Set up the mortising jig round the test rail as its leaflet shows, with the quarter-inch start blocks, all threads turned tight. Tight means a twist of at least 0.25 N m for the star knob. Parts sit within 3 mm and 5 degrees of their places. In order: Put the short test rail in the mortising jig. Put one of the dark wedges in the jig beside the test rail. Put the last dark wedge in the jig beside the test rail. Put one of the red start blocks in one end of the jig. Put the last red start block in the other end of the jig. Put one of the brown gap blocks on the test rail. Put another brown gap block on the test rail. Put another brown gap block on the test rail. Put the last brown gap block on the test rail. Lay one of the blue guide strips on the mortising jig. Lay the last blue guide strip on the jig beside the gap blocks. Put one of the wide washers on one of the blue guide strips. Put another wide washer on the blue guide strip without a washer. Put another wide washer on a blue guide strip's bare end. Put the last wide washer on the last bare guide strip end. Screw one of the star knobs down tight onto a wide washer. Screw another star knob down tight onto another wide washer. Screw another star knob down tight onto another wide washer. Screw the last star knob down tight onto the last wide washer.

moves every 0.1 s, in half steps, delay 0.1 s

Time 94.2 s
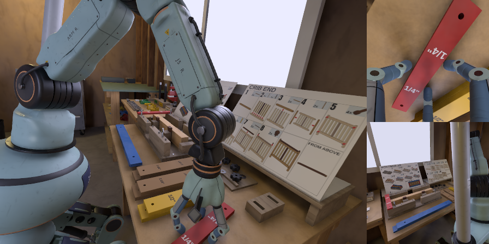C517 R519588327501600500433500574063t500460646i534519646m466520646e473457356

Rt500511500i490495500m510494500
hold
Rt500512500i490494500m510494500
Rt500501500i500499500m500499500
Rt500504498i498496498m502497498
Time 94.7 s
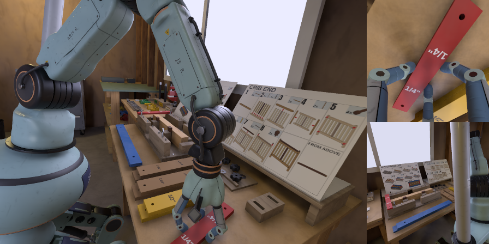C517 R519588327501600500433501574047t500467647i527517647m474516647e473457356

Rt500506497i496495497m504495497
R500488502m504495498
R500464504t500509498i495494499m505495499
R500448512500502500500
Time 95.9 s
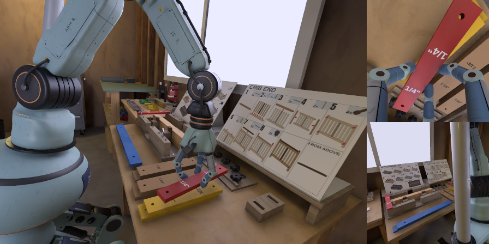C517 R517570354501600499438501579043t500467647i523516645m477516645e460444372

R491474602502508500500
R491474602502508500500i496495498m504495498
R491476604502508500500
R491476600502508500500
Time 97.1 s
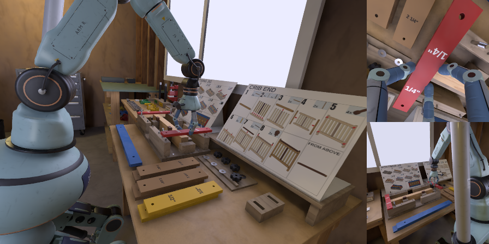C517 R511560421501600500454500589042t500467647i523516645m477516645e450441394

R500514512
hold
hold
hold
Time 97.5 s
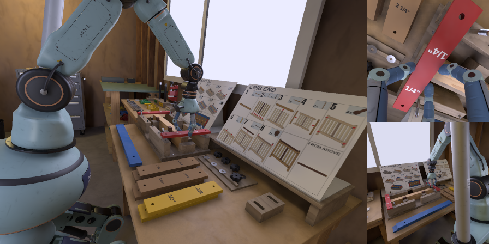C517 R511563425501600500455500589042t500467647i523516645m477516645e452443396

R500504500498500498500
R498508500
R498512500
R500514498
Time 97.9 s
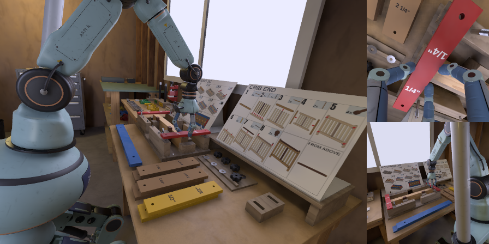C517 R511564425501600500455501589042t500467647i523516645m477516645e453443396

R500514498
R500512500
R500508500
R500502500
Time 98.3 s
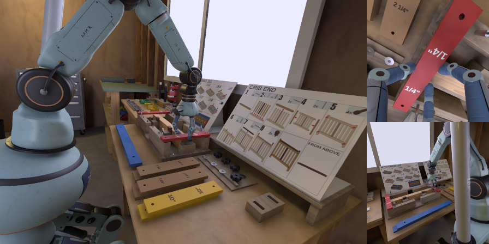C517 R511567425501600500455501589042t500467647i523516645m477516645e454444397

hold
hold
Rt500506498i497496499m503497499
Rt500502500i499499500m501499500
Rt500499500i501501500m499500500
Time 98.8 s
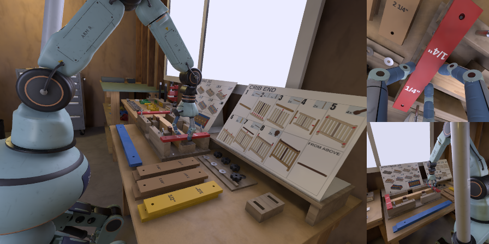C517 R511567425501600500455501589042t500467647i523516645m477516645e454444397

Rt500497500i503501500m497501500
Rt500495500i505502500m495502500
Rt500495499i508502500m491503500
Rt500498500i507502501m493502501
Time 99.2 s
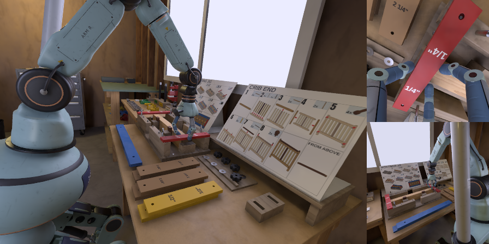C517 R511567425501600500455501589048t500464647i525517646m475517646e454444397

hold
R500496500t500495500i507503501m493503501
R498478496t500486499i514507500m486507500
R496460486t500487500
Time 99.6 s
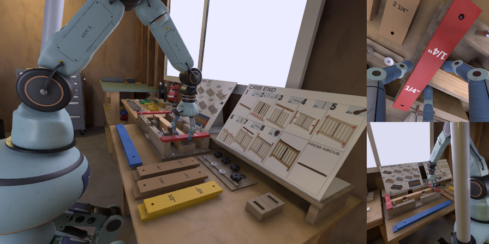C517 R511567425501600500455501589061t500461647i533520647m467520647e454444397

R491466454t500492500
R486482424
R485494410
R485500404
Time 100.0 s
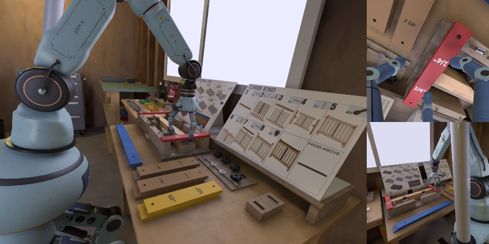C517 R509560415502600500455501589087t500448647i544526646m455526646e448439391

R485510406
R483522407
R485536412
R486546418498500502500
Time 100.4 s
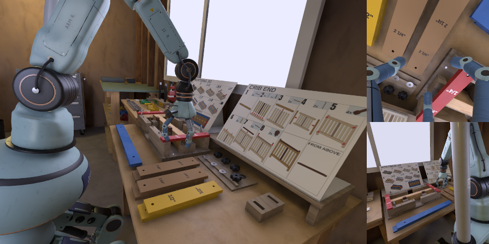C517 R505563394502600500455500589088t500448647i545526646m455526646e445437385

R486554422
R488552428
R490542442500500500500
R491530458
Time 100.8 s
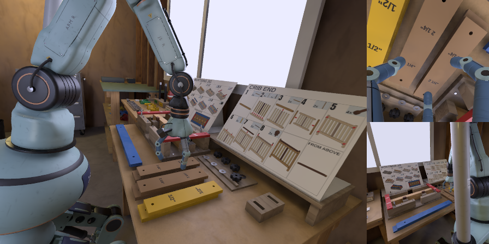C517 R502574377501600500455500589088t500448647i545526646m455526646e452440381

R495516478
hold
hold
hold
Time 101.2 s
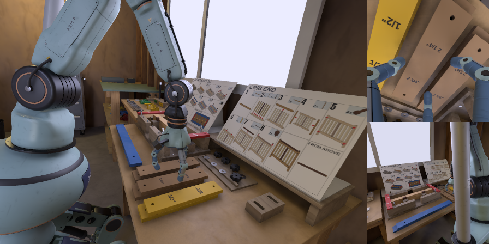C517 R501578371500600500455500589088t500448647i545526646m455526646e455442379

R502516500
R502530500
R500532500
R500528500
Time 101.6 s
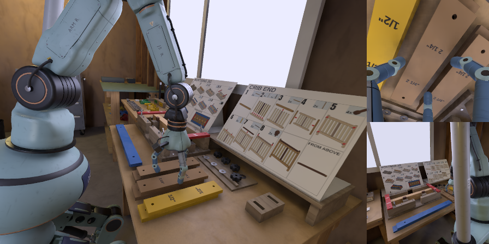C517 R501581371500600500455500589088t500448647i545526646m455526646e458443379

R498516500
R500504500
hold
Rt500506500i495497500m505497500
Rt500512500i489494500m511494500
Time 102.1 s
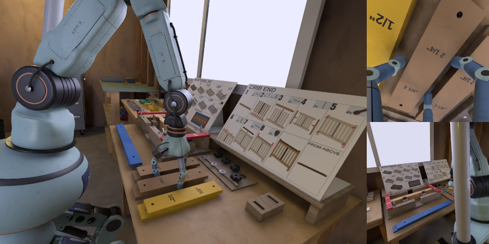C517 R501585371501600500455500589088t500448647i545526646m455526646e461445379

Rt500512500i489494500
Rt500501500i499499500m501499500
Rt500504499i498496500m502497500
Rt500506498i497495499m503495499
R500496500
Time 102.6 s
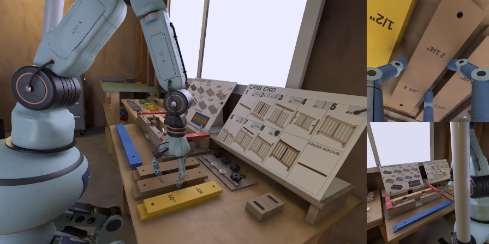C517 R501585371501600500455500589074t500453647i538523647m462523647e461445379

R500476502t500510499i494493499m506493499
R498454508i495493499
R493444522t500509499
R491442536
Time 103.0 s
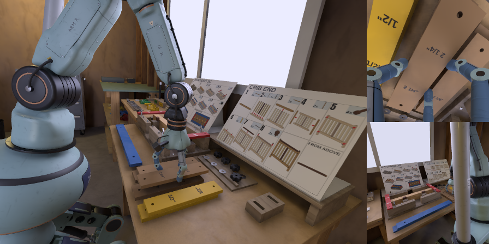C517 R501578372501600500455500589071t500454647i536522646m464522646e457443379

R486440554m503493499
R482438569
R480438579
R482442583i497493499
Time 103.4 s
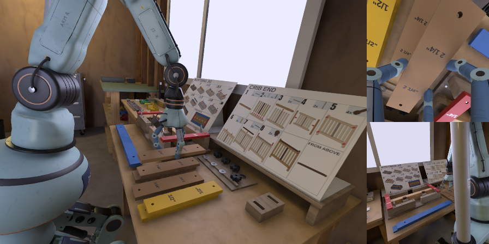C517 R497565386501600500455501589071t500453647i536522646m464522646e444436382

R479448585
R477456591
R477466597
R477478601i498493499m502494499
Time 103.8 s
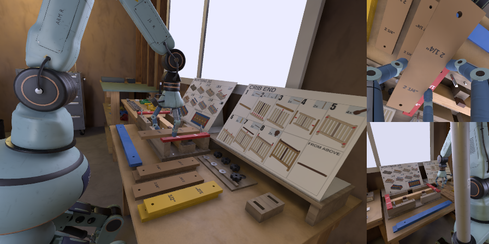C517 R493554405501600500455501589071t500453647i536522646m464522646e433432384

R477490599
R475498603
R475502601
R475504601
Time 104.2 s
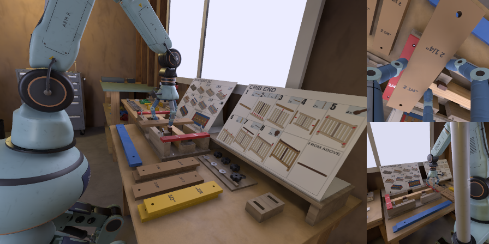C517 R487552427501600499455501589072t500453647i537521646m464522646e433433388

R475506603
R475510605
R475510601
R475510601
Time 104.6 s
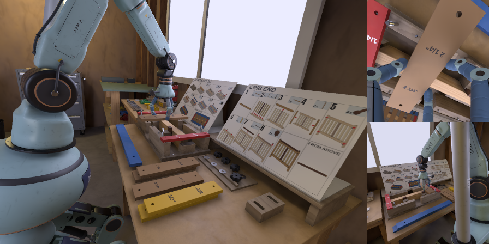C517 R482553450501600500455501589072t500453647i537521646m464522646e437436397

R477512601
R475512605
R475512603
R475512601
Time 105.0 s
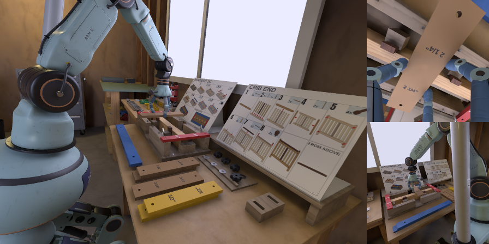C517 R477555473500600500455500589072t500453647i537521646m464522646e441442409

R475512603
R475512603
R475510601
R477512593
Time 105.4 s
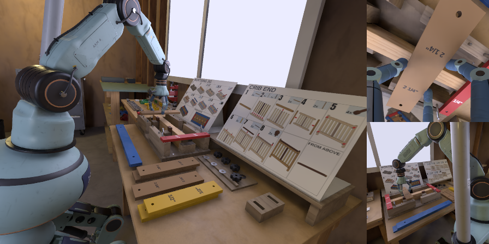C517 R471558495500600500455500589072t500453647i537521646m464522646e442451424

R482522567
R491530542
R497520518
R500506504
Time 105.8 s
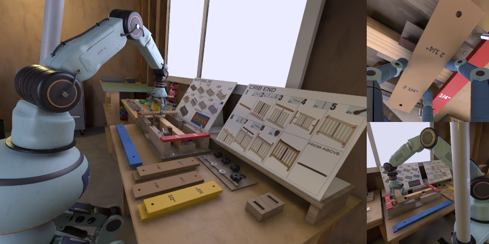C517 R468562508500600500455500589072t500453647i537521646m464522646e442461435

hold
hold
R500504502
R498510502500502500500
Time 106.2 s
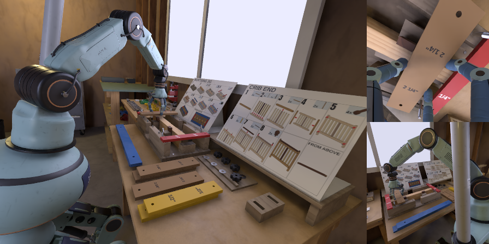C517 R468563508500600501455500589072t500453647i537521646m464522646e442461435

R498514502
R500512500
R500512500
R500512500
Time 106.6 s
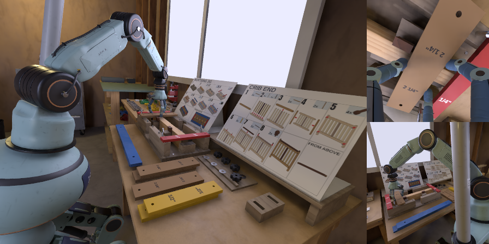C517 R468566509500600501455500590072t500453647i537521646m464522646e442462436

R500508500
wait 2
Rt500505500i499497500m501497500
Rt500499500i500499500m501500500
Rt500498500i502501500m498501500
Rt500496500i504502500m496502500
Rt500495500i508504500m492504500
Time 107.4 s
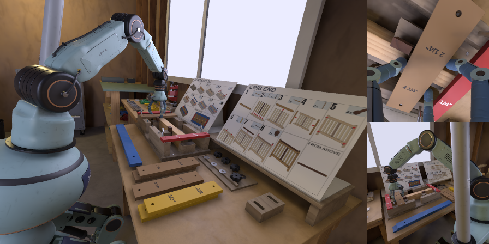C517 R468567509500600501456500590075t500451647i538522646m463523646e442463437

Rm492503500
Rt500501500i504502500m495502500
Rt500502500m498500500
R500486496t500499500i502501500m498501500
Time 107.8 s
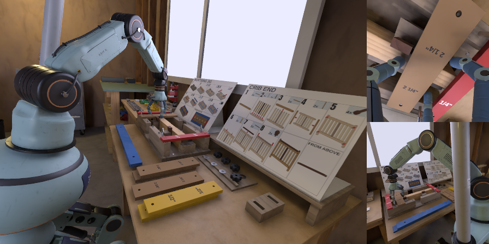C517 R468567509500600501456500590087t500448647i544526647m456526646e442463437

R502462490t500498500m498501500
R507454466i502501500
R516468428
R523480403
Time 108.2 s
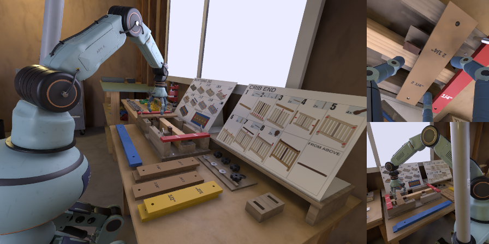C517 R469560503500600501456499590090t500446647i546527647m454527646e442458433

R523488395
R523490397498498500500
R523488397
R523488395
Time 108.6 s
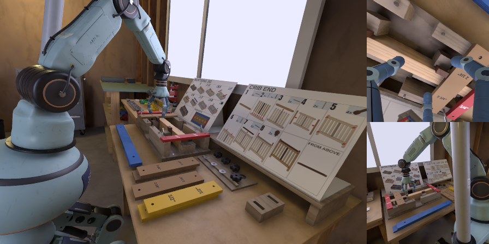C517 R474557480500600501455499589090t500446647i546527647m454527646e442447418

R523490397
R523490397
R523490395
R523490395
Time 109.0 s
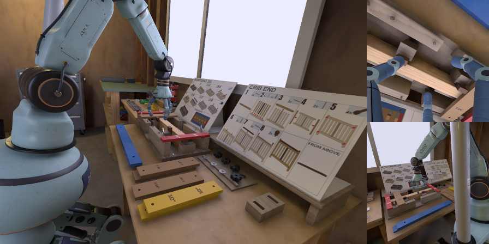C517 R479555457500600501455499589090t500446647i546527647m454527646e439439403

R525490399
R525490397
R523494395
R523498397
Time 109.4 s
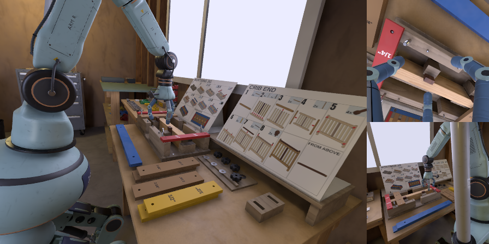C517 R485553431500600501455499589090t500446647i546527647m454527646e434433389

R525498397
R525504397498498500500
R525514395
R523526401
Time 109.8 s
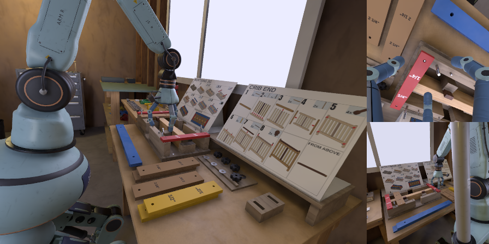C517 R489554410500600501454499589090t500446647i546527647m454527646e431431385

R523538407
R518560425
R513582452
R509586476
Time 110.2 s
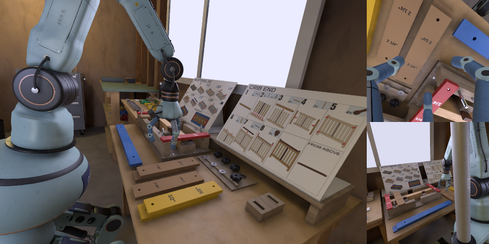C517 R493564392500600501454499589090t500446647i546527647m454527646e437433384

R504572492
R500548498
R500522500
hold
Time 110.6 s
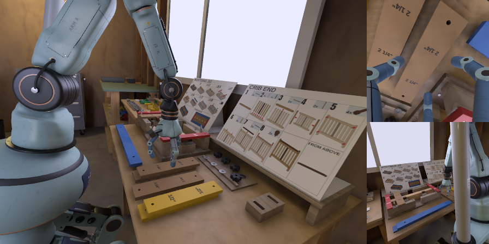C517 R494578390500600500454500589090t500446647i546527647m454527646e451440386

hold
R500514500
R500530500
R500532500
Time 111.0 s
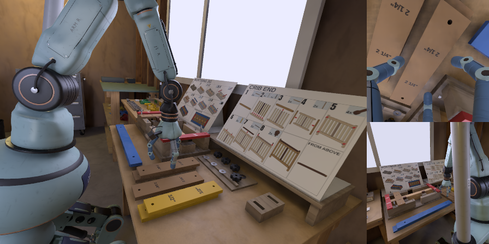C517 R494580390500600500454500589090t500446647i546527647m454527646e452440386

R500528500
R500516500
hold
hold
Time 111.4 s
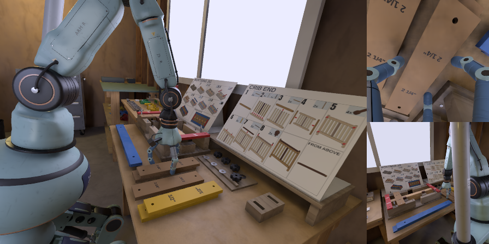C517 R494585390500600500454500589090t500446647i546527647m454527646e457444387

Rt500506500i495497500m505497500
Rt500512500i490494500m511494500
Rt500512500i490494500
Rt500500499i498499500m502499500
Rt500502499i498498500m501498500
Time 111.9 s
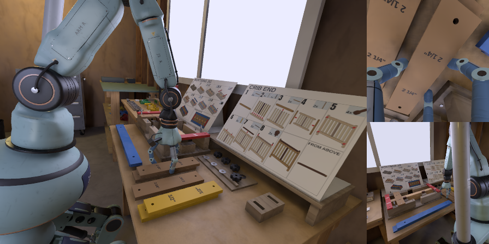C517 R494585390501600500454500589076t500452647i539524647m461524647e457444387

Rt500506499i495495499m504495499
R500496500
R500474500t500509499i494494499m507494499
R500452500t500510499m506494499
R498440500i495494499m505494499
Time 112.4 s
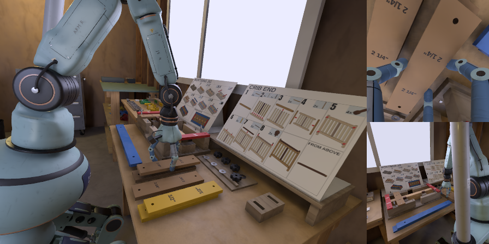C517 R494581390501600500454500589072t500453647i537522646m464522646e455442386

R500436500t500509499m503494499
R500434502
R500436506
R498440516i497493499
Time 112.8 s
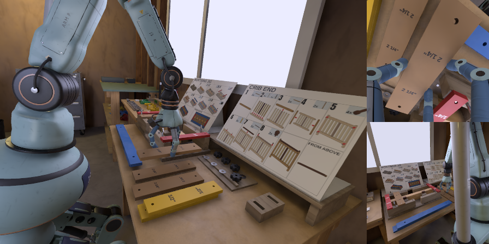C517 R493567390501600500454500589071t500453647i536522646m464522646e443436384

R495446532
R490452554
R488458572
R485470588m502493499
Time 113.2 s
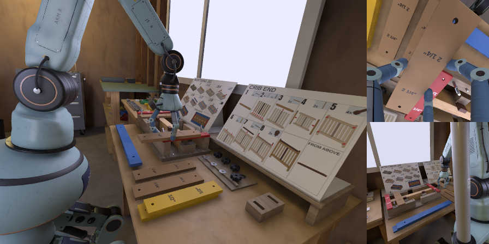C517 R492555399501600500454501589072t500453647i537522646m464522646e433432384

R483482598
R481490603
R481498603
R481504605
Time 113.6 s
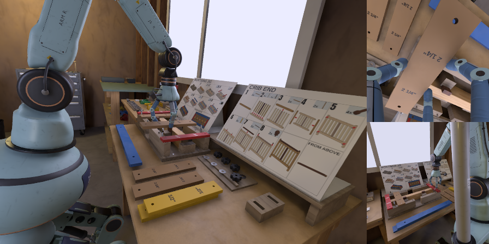C517 R488551421501600499454501589072t500453647i537522646m464521646e432432386

R483506604502502500500
R481508605
R481512603
R481516605
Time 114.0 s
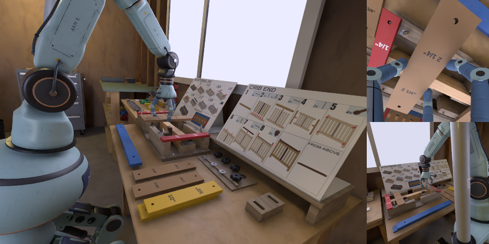C517 R484553444501600499455501589072t500453647i537522646m464521646e437435394

R483516604
R483516604
R481516603
R481516601
